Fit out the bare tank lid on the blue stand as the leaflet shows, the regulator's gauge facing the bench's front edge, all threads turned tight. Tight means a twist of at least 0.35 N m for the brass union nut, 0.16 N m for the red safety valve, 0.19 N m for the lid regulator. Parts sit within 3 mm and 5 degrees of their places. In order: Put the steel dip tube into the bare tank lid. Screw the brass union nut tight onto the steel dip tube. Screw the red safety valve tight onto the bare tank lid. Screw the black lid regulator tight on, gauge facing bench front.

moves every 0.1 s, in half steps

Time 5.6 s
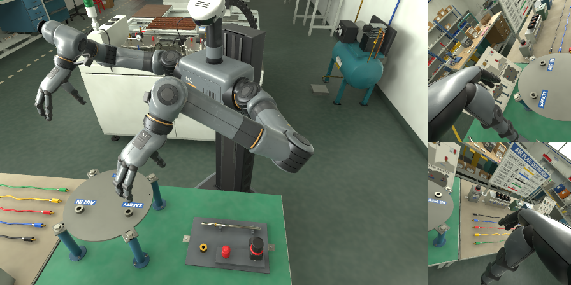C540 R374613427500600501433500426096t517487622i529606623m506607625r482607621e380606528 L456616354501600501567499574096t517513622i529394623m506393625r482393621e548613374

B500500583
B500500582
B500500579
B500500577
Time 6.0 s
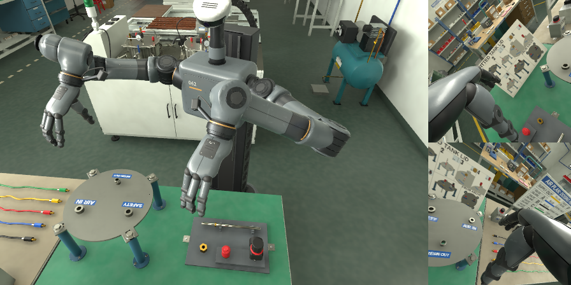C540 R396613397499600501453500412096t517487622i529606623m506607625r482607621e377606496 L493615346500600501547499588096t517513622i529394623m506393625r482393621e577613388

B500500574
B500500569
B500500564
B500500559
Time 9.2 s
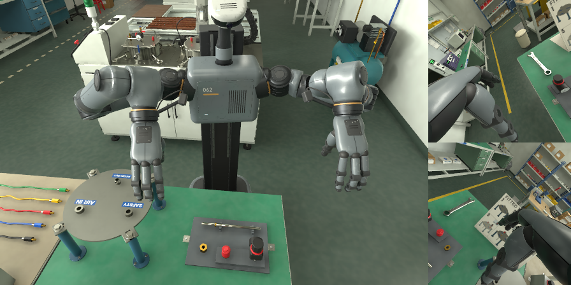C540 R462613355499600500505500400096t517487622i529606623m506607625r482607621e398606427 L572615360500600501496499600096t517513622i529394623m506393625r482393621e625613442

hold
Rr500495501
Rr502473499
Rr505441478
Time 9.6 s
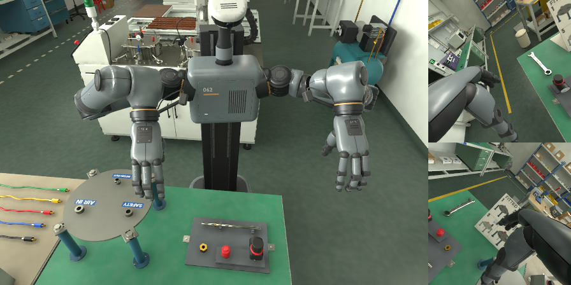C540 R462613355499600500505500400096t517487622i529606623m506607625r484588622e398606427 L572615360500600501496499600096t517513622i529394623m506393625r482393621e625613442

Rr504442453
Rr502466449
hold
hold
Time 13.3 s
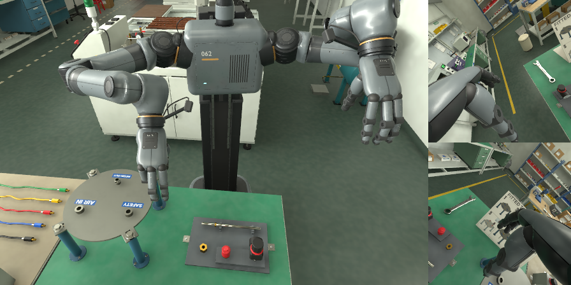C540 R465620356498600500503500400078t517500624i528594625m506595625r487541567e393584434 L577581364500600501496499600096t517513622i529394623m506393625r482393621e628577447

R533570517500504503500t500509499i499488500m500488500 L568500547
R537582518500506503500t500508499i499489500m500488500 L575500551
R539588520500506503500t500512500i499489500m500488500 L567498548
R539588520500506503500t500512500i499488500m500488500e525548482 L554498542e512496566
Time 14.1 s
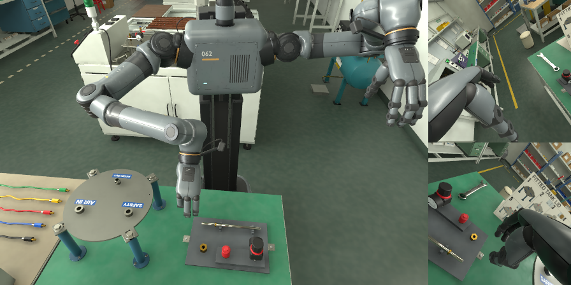C540 R482658364493600501493501400030t517523624i526570625m506570625r487541567e403602427 L597581378500600501496499600096t517513622i529394623m506393625r482393621e635576472

R540588518500506503500t501509498i499491498m500493498r500500497 L503498503
R539584520500506503500t500502500i500499500m500498500r500499500
R535576519500504503500t500507499i500498500m500497500r500500499
R529564513500504503500t499498501i500503501m500502501r500500501
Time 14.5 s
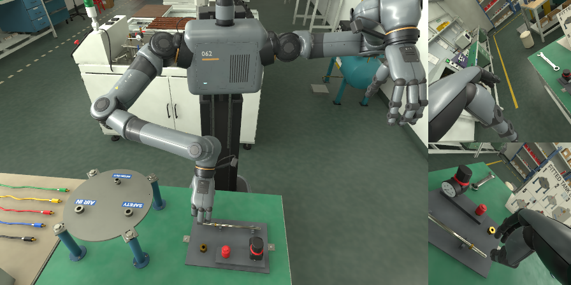C540 R490675368491600502489501401022t517528623i525566624m506566624r487540566e412612424 L597581378500600501496499600096t517513622i529394623m506393625r482393621e635576472

R519544509r500500501
R510526507499502501500t500497501e514520502
R504510504
L499500501
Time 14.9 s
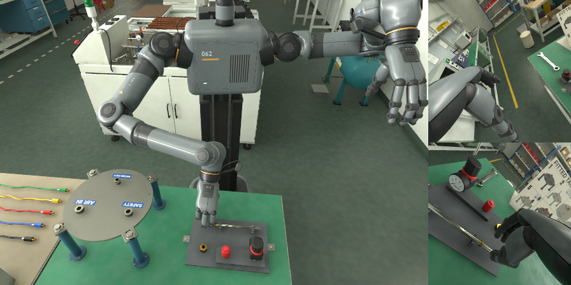C540 R492680369490600501488500401026t517525624i525568625m506568624r487540567e415616424 L597581378500600501496499600096t517513622i529394623m506393625r482393621e635576472

hold
hold
R501512499
R503524500e504498496
R501534501500500497500e505494491
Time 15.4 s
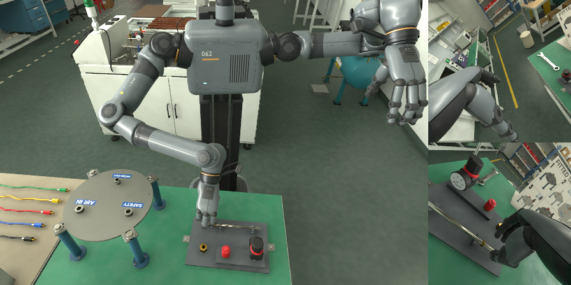C540 R493683369490600501488500401026t517525624i525568625m506568624r487540567e416616423 L597581378500600501496499600096t517513622i529394623m506393625r482393621e635576472

R503538500e507500495
R501532501
R500520500
R500510500
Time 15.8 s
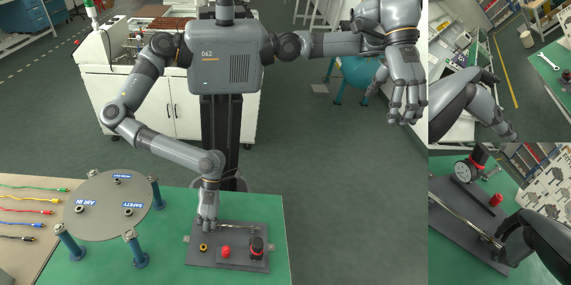C540 R493690369491600501488500401026t517525624i525568625m506568624r487540567e417617423 L597581378500600501496499600096t517513622i529394623m506393625r482393621e635576472

hold
hold
hold
Rt500506500i500495500m500495500
hold
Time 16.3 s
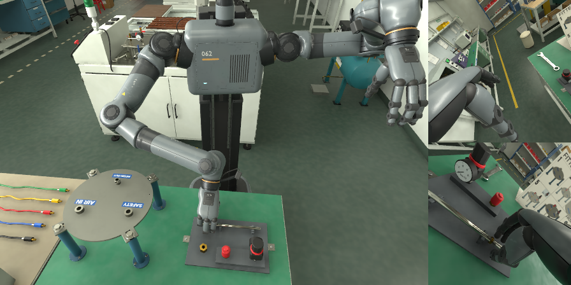C540 R493690369492600501488500401021t517528624i525565625m506566625r487540567e417617423 L597581378500600501496499600096t517513622i529394623m506393625r482393621e635576472

Ri499495500m500495500
Rt500504500i499495500m500495500
Rt500504500i499495500m500495500
Rt500504500i499494500m500495500
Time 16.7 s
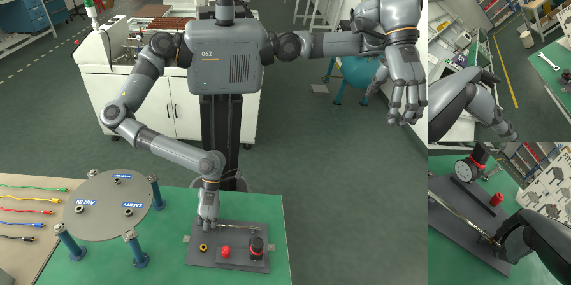C540 R493690369492600501488500401009t517533624i525559625m506559625r487540567e417617423 L597581378500600501496499600096t517513622i529394623m506393625r482393621e635576472

Rt500504500i499494500m500495500
Rt499500500i499494500m500495500
Rt500505499i500496499m500498499
Rt502516494i499492496m500494496r500500498
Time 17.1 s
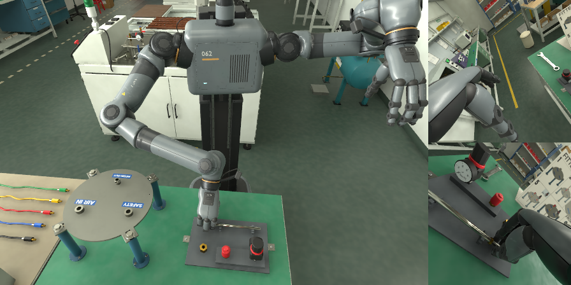C540 R493690369492600501488500401006t517533624i524556625m506556625r487540567e417617423 L597581378500600501496499600096t517513622i529394623m506393625r482393621e635576472

Rt503527489i499488494m500490494r500500497
Rt504529488i499486494m500489494
Ri499485494m500488494r500500497
Rr500500497
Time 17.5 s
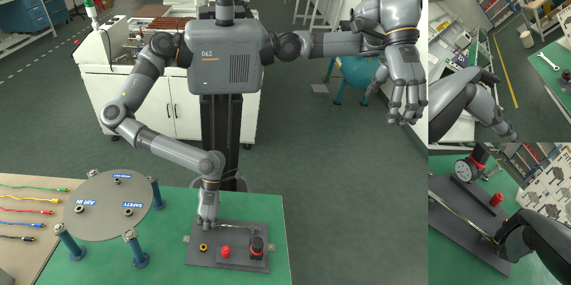C540 R493690369492600501488500401004t517536623i524556625m506556624r487540563e417617423 L597581378500600501496499600096t517513622i529394623m506393625r482393621e635576472

Rr500500497
Rr500500497
hold
R500496500r500501497
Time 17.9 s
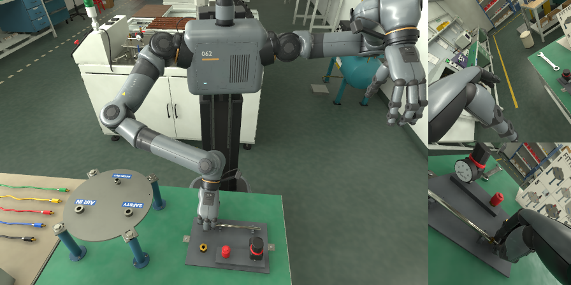C540 R493690369492600501488500401004t517536623i524556625m506556624r487540560e417617423 L597581378500600501496499600096t517513622i529394623m506393625r482393621e635576472

R500488500
R500474500
R500460500r500501499
R499452501
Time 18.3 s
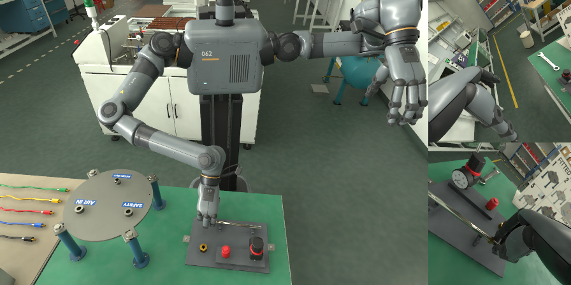C540 R493683369492600501488500401004t517536623i524556625m506556624r487542557e416615422 L597581378500600501496499600096t517513622i529394623m506393625r482393621e635576472

R499450501
R500456500i499484493r500501499
R501472501
R500486500
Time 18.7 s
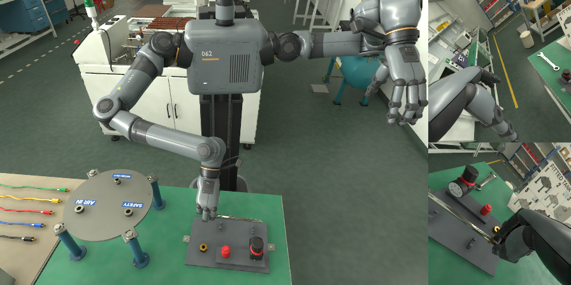C540 R493676370491600501488500401003t517536623i524556625m506556624r486543556e415611421 L597581378500600501496499600096t517513622i529394623m506393625r482393621e635576472

hold
R500498500
hold
R500498500
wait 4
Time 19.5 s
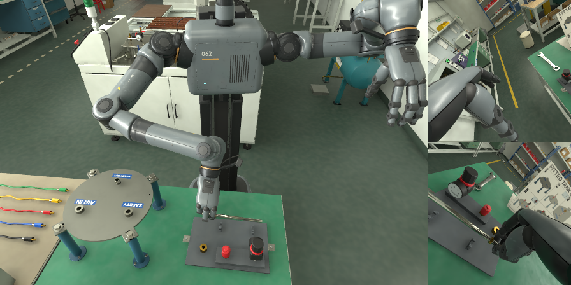C540 R493675369491600501488500401003t517536623i524556625m506556624r486543556e415611421 L597581378500600501496499600096t517513622i529394623m506393625r482393621e635576472

R494488500500500506500
R490474499500498511500
R483456498501496523500
R474438498501494531500
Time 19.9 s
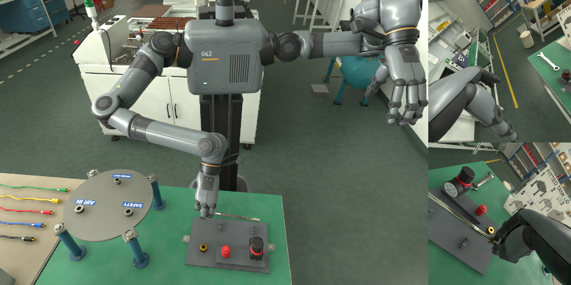C540 R490670369482598501489499401003t517536623i524556625m506556624r486543556e415607418 L597581378500600501496499600096t517513622i529394623m506393625r482393621e635576472

R469420498501494540500e515420460
R465410497502494545500e525388452
R460404496502494548500e528378461
R460404496502494551500e534380472 Le500500500
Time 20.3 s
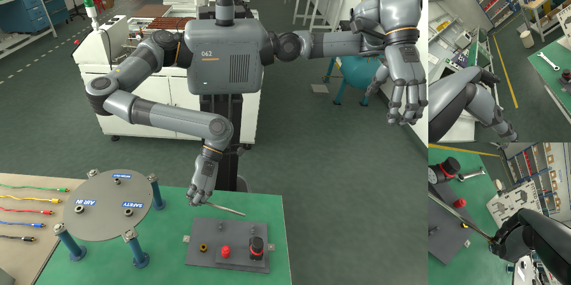C540 R481651368452588499495497400003t517536623i524556625m506556624r486543556e420586410 L597581378500600501496499600096t517513622i529394623m506393625r482393621e635576472

R459406497502494551500e536384482
R457406496502494548500e539384493
R457408496502494548500e537384504
R456410497502494548500e540390513
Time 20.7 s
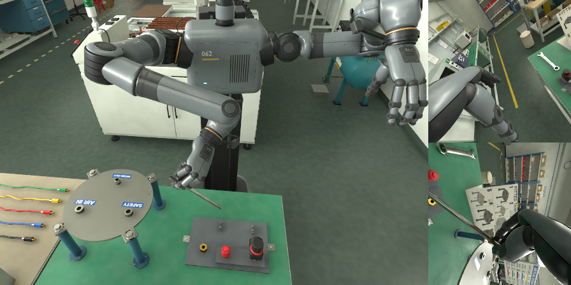C540 R471630367423564496502496400003t517536623i524556625m506556624r486543556e427561408 L597581378500600501496499600096t517513622i529394623m506393625r482393621e635576472

R452416505503494547500e536396523
R445426512502494545500e531402531
R434444524502494542500e525412537
R425460534501496537500e523420543
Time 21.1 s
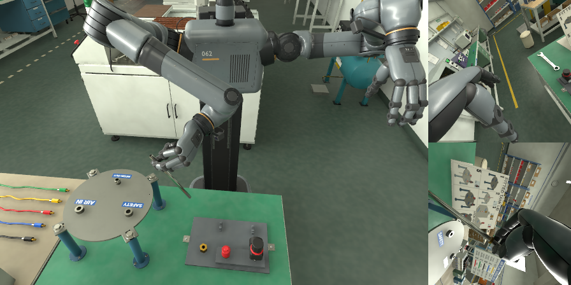C540 R458614369407535492508499400003t517536623i524556625m506556624r486543556e434540415 L597581378500600501496499600096t517513622i529394623m506393625r482393621e635576472

R415474544501496534500e510436542
R408482549501496534500
R407486550501496534500
R407486550501496531500
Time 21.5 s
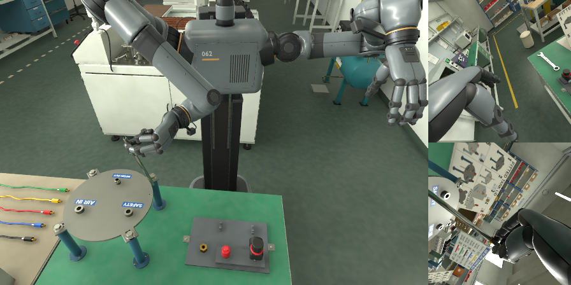C540 R439608379401510489512502401003t517536623i524556625m506556624r486543556e432530423 L597581378500600501496499600096t517513622i529394623m506393625r482393621e635576472

R411490549501496528500
R422494545501498528500
R443500535501498523500e510494501
R463506523501498514500e525494493
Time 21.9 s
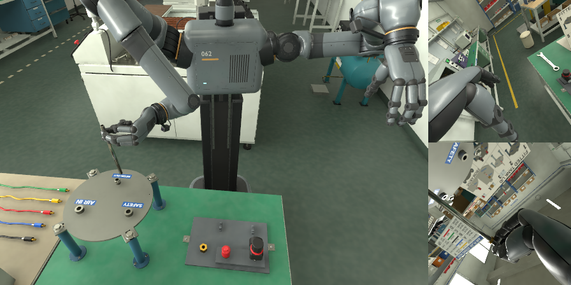C540 R422606388401491486514504401003t517536623i524556625m506556624r486543556e430527427 L597581378500600501496499600096t517513622i529394623m506393625r482393621e635576472

R482510511
R494510503
R497506500500502500500
hold
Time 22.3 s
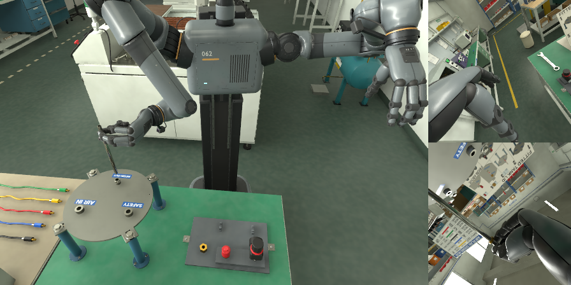C540 R420607390402488486514505401003t517536623i524556625m506556624r486543556e432527425 L597581378500600501496499600096t517513622i529394623m506393625r482393621e635576472

Rt505527488
hold
hold
hold
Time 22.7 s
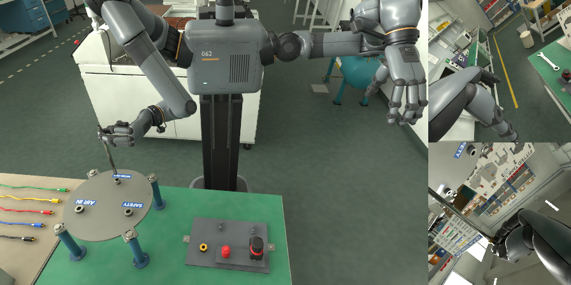C540 R420607390402488486514505401003t517536623i524556625m506556624r486543556e432528425 L597581378500600501496499600096t517513622i529394623m506393625r482393621e635576472

R500502500499500499500
R499502499496500496500
R497502497494500495500
R497502497496500496500
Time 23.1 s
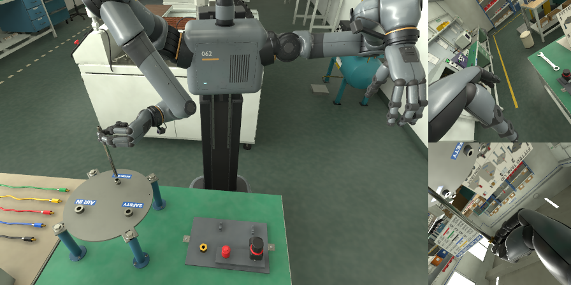C540 R419608389401491486514502401003t517536623i524556625m506556624r486543556e431528425 L597581378500600501496499600096t517513622i529394623m506393625r482393621e635576472

hold
hold
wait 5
R500506500
R499512499
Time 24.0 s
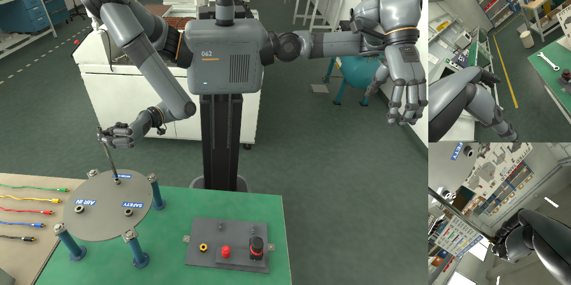C540 R419609389401491486514501401003t517536623i524556625m506556624r486543556e431528424 L597581378500600501496499600096t517513622i529394623m506393625r482393621e635576472

R497514497
R494512497501500499500
R496510499
R499510499
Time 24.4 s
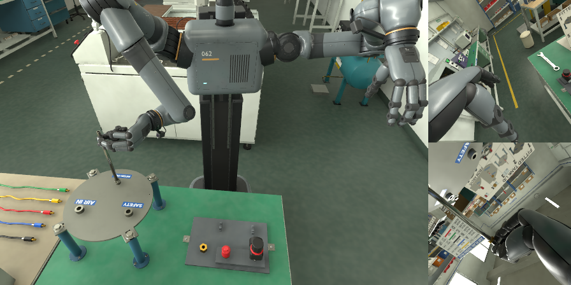C540 R418612389401492486514502401003t517536623i524556625m506556624r486543556e432530423 L597581378500600501496499600096t517513622i529394623m506393625r482393621e635576472

R500508500
R500506500
R500504500
hold
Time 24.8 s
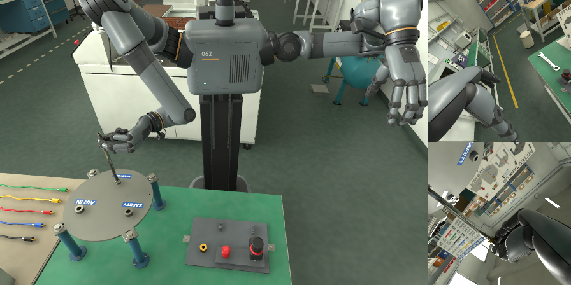C540 R418613388401492486514502401003t517536623i524556625m506556624r486543556e432532421 L597581378500600501496499600096t517513622i529394623m506393625r482393621e635576472

hold
R500512503
R501526501e518520478
R500540500e527532468
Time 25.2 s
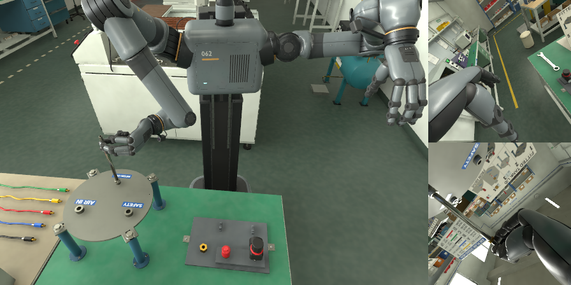C540 R418617389401492486514502401003t517536623i524556625m506556624r486543556e434534419 L597581378500600501496499600096t517513622i529394623m506393625r482393621e635576472

R499552499i499483493m500489495e521546462
R499556499e516556463
R500558500e510558466
R499558501e509558470
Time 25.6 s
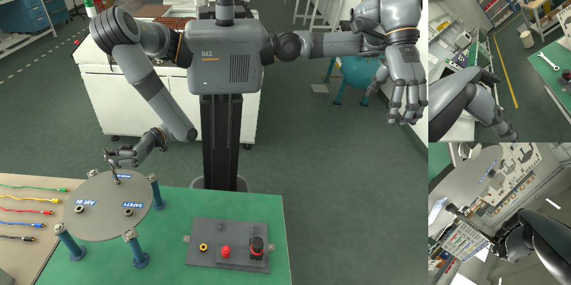C540 R418630388401492486514502401003t517536623i524556625m506556624r486543556e438545411 L597581378500600501496499600096t517513622i529394623m506393625r482393621e635576472

R499556501e506558476
R500556500e509560478
R500556500e516556480
R500550500
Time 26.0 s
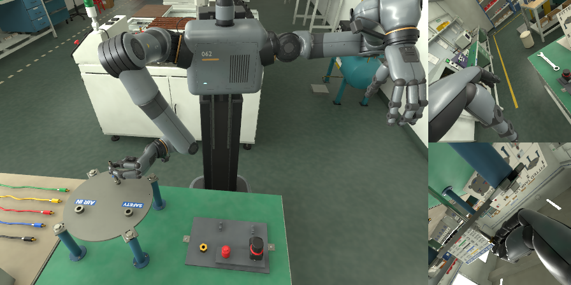C540 R418642388401492486514502401003t517536623i524556625m506556624r486543556e440558405 L597581378500600501496499600096t517513622i529394623m506393625r482393621e635576472

R500542500
R500532500
R500522503
R499512501
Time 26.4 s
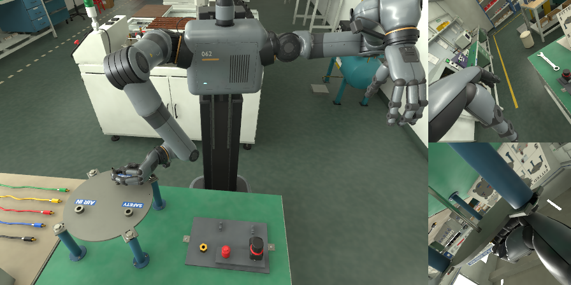C540 R418649389401492486514502401003t517536623i524556625m506556624r486543556e442566403 L597581378500600501496499600096t517513622i529394623m506393625r482393621e635576472

R500508500
hold
hold
R500502500501500501500t503520492i499487495m500491496
R500502500504500501500t501507498i500495499m500497499
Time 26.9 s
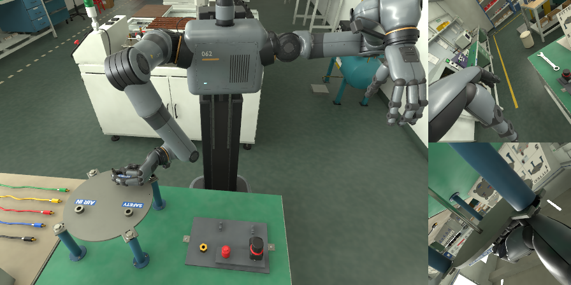C540 R418649388401492486514502401004t517536623i524556625m506557625r486543556e442567403 L597581378500600501496499600096t517513622i529394623m506393625r482393621e635576472

Rt500499500i500501500m500501500
R500500500503500500500t500499500i500501500m500501500
R499500501503500500500t500499500i500502500m500502500
R500498500503500500500t500498500i500502500m500502500
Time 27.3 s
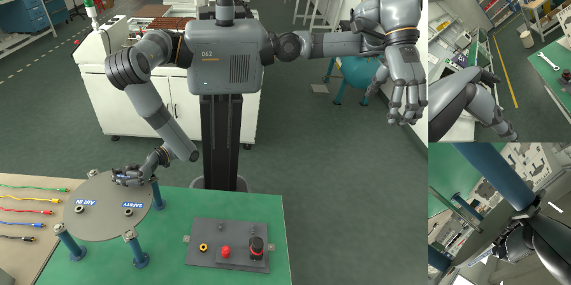C540 R418649388401492486514505401008t517534624i525559626m506558625r486543556e442566403 L597581378500600501496499600096t517513622i529394623m506393625r482393621e635576472

R503492500499500499500t500495499i501507499m500506499r500499502
R507480501494500500500t500489500i501512500m500510500r500499505
R513464504494500500500t500487500i501514499m500513500r500498506
R520448502t500491500i501509499r500498506
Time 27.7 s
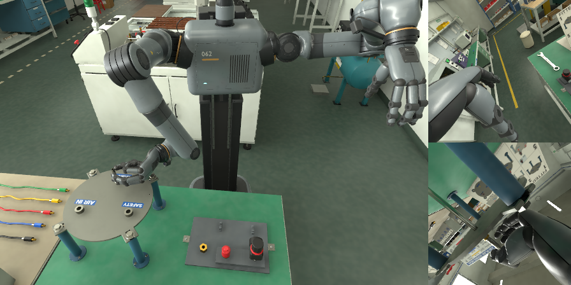C540 R420645389401492486514502401028t517524623i526570625m506568625r487541561e443562404 L597581378500600501496499600096t517513622i529394623m506393625r482393621e635576472

R531442496495504493500r500499505
R542446487492508488500i500501500r500500504
R554462471486516476500
R565478459480524465500
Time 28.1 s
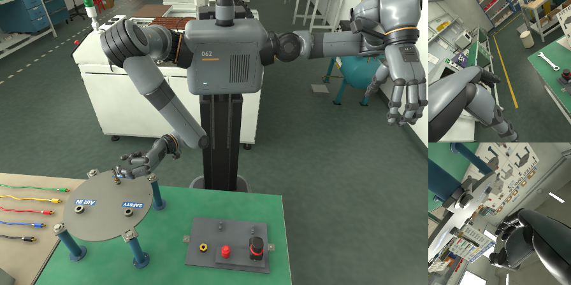C540 R429634386400502492507495400037t517520623i526574624m506573625r487540566e442551407 L597581378500600501496499600096t517513622i529394623m506393625r482393621e635576472

R573492448476528458500e513484504
R576500442473530453500e520494499
R579502442471530452500e517502497
R580502443473530450500e520502496
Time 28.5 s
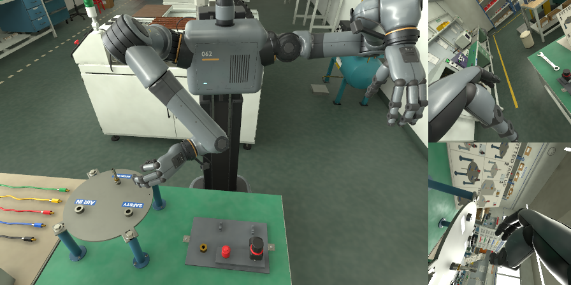C540 R446635375407536511480478405037t517520623i526574625m506573625r487540567e445550407 L597581378500600501496499600096t517513622i529394623m506393625r482393621e635576472

R576504445473530450500
R573508445471530452500
R566520449473530453500
R559534457474528454500
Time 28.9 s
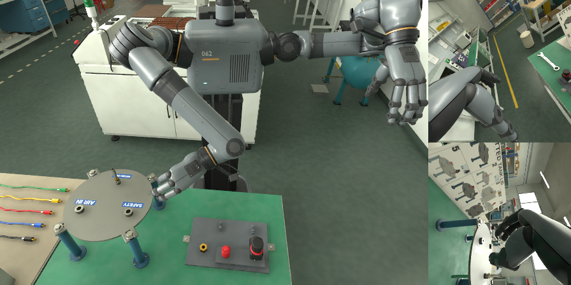C540 R463638363431569519449472418037t517520623i526574625m506573625r487540567e448554406 L597581378500600501496499600096t517513622i529394623m506393625r482393621e635576472

R550556464476526458500
R543574472477524460500
R537586475477524460500
R535592477477524463500
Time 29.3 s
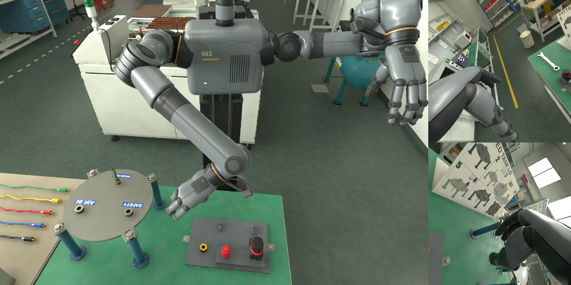C540 R475654356460590517427479435037t517520623i526574625m506573625r487540567e449566403 L597581378500600501496499600096t517513622i529394623m506393625r482393621e635576472

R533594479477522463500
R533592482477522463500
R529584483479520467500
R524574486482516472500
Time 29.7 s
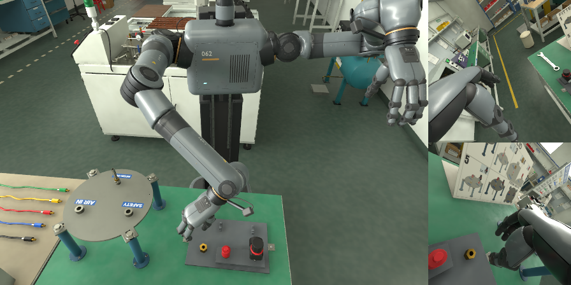C540 R483674351488599506413492452037t517520623i526574625m506573625r487540567e449579402 L597581378500600501496499600096t517513622i529394623m506393625r482393621e635576472

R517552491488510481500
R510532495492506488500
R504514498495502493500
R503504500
